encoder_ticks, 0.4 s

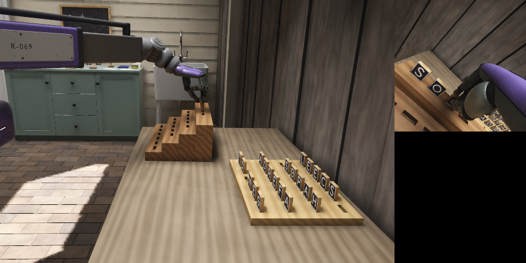R joints -57 88 213 -50 -64 66, 586 593 165, 28 -7 -96, 96 7 28, 4, tips 14 39 122, 22 58 122, 5 57 124, -9 31 78, -18 32 70. Torso joints 658. Base. Camera 526 -543 382, 5 96 -29, 100 -4 3
1395,3044,213,1482,1323,2796,4,14,39,122,22,58,122,5,57,124,-9,31,78,-18,32,70,658,0,0,2048

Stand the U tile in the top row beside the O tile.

1427,3058,218,1604,1325,2756,0,14,49,118,22,54,121,5,51,121,-9,31,77,-18,33,71,658,0,0,2048
